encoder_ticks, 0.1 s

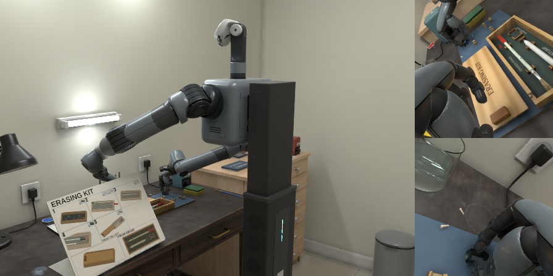R joints 27 25 -60 78 -1 -62 84, 581 -107 27, 0 0 -100, 96 -28 0, 2, tips 15 32 123, 24 57 125, 6 44 70, -13 40 62. L joints 41 50 -56 73 104 -59 -76, 562 226 76, -1 1 -100, -4 100 1, 16, tips 17 -24 108, 26 -69 109, 6 -43 75, -13 -40 67. Torso joints 756. Base. Camera -901 1301 696, 64 -75 -19, -76 -65 0
2351,2338,1364,2932,2033,1340,3002,2,15,32,123,24,57,125,6,44,70,-13,40,62,2516,2614,1413,2876,3234,1376,1184,16,17,-24,108,26,-69,109,6,-43,75,-13,-40,67,756,0,0,2048

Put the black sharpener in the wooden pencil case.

2351,2338,1364,2932,2033,1339,3002,0,19,45,120,23,45,120,6,44,68,-13,40,60,2516,2614,1413,2876,3234,1376,1184,16,17,-24,109,26,-69,109,6,-44,75,-13,-40,67,756,0,0,2048
